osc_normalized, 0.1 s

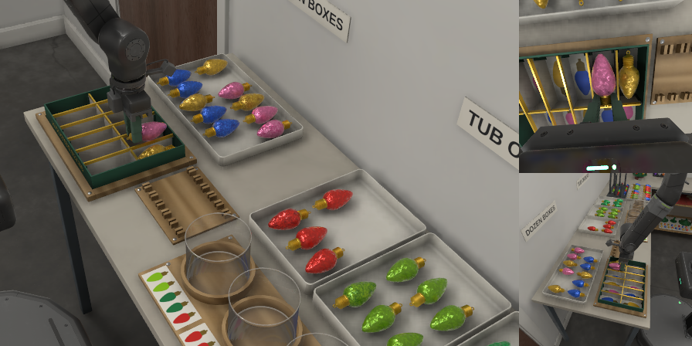R 466 13 819, 0 0 -100, 0 -100 0, 19. Base. Camera 54 -1092 1722, 42 63 -66, 85 -53 4

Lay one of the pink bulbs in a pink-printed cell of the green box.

[-0.003, 0.001, -0.042, 0.000, 0.000, 0.000, 0.68, 0.000, 0.000, 0.000]
